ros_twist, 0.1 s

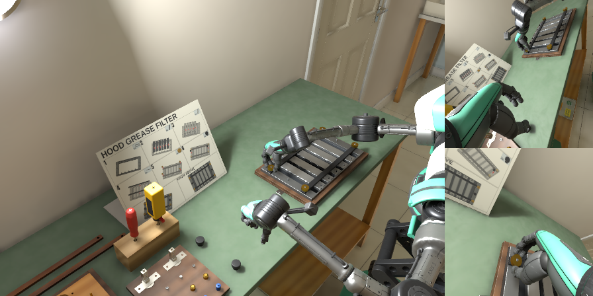R 600 29 54, 1 0 -100, 87 -50 1, 22, tips 11 27 124, 23 64 125, 6 64 125, -10 43 56, -22 42 51. L 470 402 154, 0 1 -100, -63 78 1, 37, tips 15 -21 125, 24 -73 125, 7 -73 125, -10 -40 66, -21 -40 59. Base. Camera 227 1054 991, 39 -68 -62, -87 -50 1

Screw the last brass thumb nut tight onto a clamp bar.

right_twist: {linear: {x: 0.000, y: 0.000, z: 0.000}, angular: {x: 0.00, y: 0.00, z: 0.00}}
right_gripper: {position: 0.025}
right_thumb: {thumb_x: 0.000, thumb_y: 0.000, thumb_z: 0.000}
right_index: {index_x: 0.009, index_y: 0.017, index_z: 0.001}
right_middle: {middle_x: 0.002, middle_y: 0.025, middle_z: 0.001}
right_ring: {ring_x: 0.000, ring_y: 0.000, ring_z: 0.000}
right_little: {little_x: 0.000, little_y: 0.000, little_z: 0.000}
left_twist: {linear: {x: 0.000, y: 0.000, z: 0.000}, angular: {x: 0.00, y: 0.00, z: 0.00}}
left_gripper: {position: 0.037}
left_thumb: {thumb_x: 0.000, thumb_y: 0.000, thumb_z: 0.000}
left_index: {index_x: 0.000, index_y: 0.000, index_z: 0.000}
left_middle: {middle_x: 0.000, middle_y: 0.000, middle_z: 0.000}
left_ring: {ring_x: 0.000, ring_y: 0.000, ring_z: 0.000}
left_little: {little_x: 0.000, little_y: 0.000, little_z: 0.000}
cmd_vel: {linear: {x: 0.000, y: 0.000}, angular: {z: 0.00}}
